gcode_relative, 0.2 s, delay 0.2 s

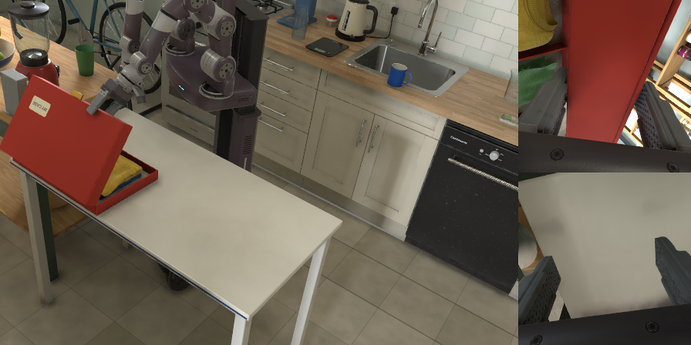R 297 -114 937, 0 0 -100, -43 90 0, 92. L 524 254 1089, 71 11 -70, 64 31 70, 64. Base. Camera 905 1857 2048, -45 -68 -58, -87 47 12

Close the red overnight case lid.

T2 G91 G1 X-14.5 Y-7.5 Z-10.3 A-0.3 B-0.6 C-0.7 S63.8
